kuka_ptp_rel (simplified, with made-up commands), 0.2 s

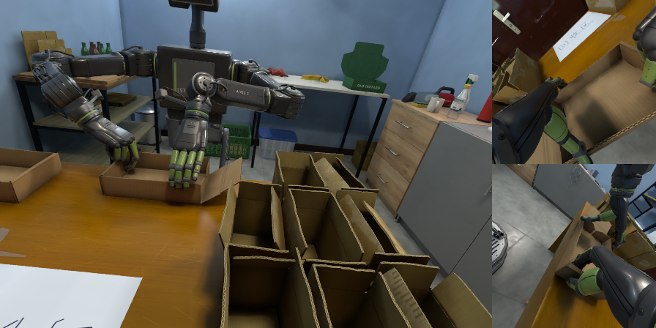R joints 87 39 -89 80 119 -62 -55, 523 -108 25, 2 6 -100, 3 100 6, 3, tips 16 38 124, 23 57 124, 8 57 124, -10 43 53, -22 41 51. L joints 83 27 -78 94 54 -82 62, 562 67 48, -3 0 -100, -100 7 3, 96, tips 14 34 108, 19 -127 108, 4 -131 109, -13 -131 104, -30 -124 85. Torso joints 233. Base. Camera 1134 191 384, -89 5 -46, 0 99 11

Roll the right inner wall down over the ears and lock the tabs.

R: PTP_REL {A1 -0.03, A2 -0.03, A3 0.01, A4 -0.09, A5 0.03, A6 -0.02, A7 -0.07}
R: GRIP(0.0)
R: SET_thumb({thumb_x -1.1, thumb_y -4.0, thumb_z 3.0})
R: SET_index({index_x 0.5, index_y 2.3, index_z 0.4})
R: SET_middle({middle_x -0.8, middle_y 1.4, middle_z 1.2})
L: PTP_REL {A1 1.30, A2 2.26, A3 2.30, A4 0.48, A5 3.86, A6 3.75, A7 -9.53}
L: SET_thumb({thumb_x 0.1, thumb_y 2.6, thumb_z -1.1})
L: SET_index({index_x 0.8, index_y -1.4, index_z 0.5})
